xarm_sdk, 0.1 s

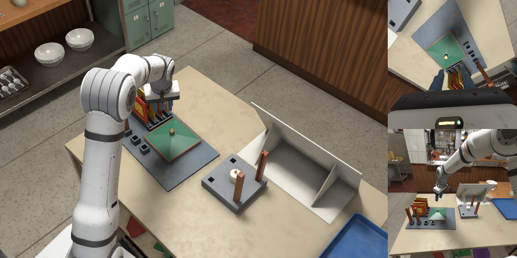R 598 243 249, 14 15 -98, -74 68 0, 40. Base. Camera -85 -384 1207, 53 38 -76, 59 -81 1
arm.set_servo_cartesian([598.0, 243.1, 248.7, -179.7, 11.8, -132.5])
arm.set_gripper_position(312)
base.move(0.0, 0.0, 0.0)

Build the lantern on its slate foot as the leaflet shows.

arm.set_servo_cartesian([586.0, 301.4, 246.1, -179.9, 12.1, -123.1])
base.move(-0.2, 0.0, 0.0)
